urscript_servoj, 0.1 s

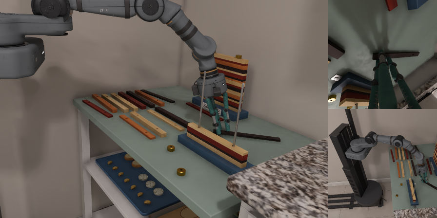R joints -21 25 80 53 -25 37 -121, 774 -19 24, 28 -16 -95, 84 52 16, 28. Torso joints 839. Base. Camera 312 -924 442, 24 91 -34, 97 -23 5
servoj([-0.3725, 0.4344, 1.3876, 0.9204, -0.4326, 0.6391, -2.1177])
rq_move(200)
set_torso([0.839])
set_base([0.000, 0.000, 0.0000])

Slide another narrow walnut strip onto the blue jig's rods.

servoj([-0.4526, 0.4629, 1.3805, 0.9335, -0.4994, 0.6863, -1.9471])
rq_move(202)
set_base([0.000, 0.000, 0.0001])
